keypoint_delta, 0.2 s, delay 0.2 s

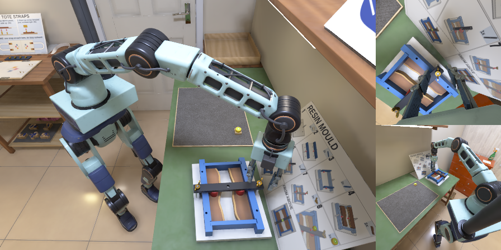R 212 600 351, 1 100 -1, 89 -2 -46, 52. Base. Camera 709, -3 70 72, 100 4 0

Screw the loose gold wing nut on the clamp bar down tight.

R498501500500499439503500565 B500500500
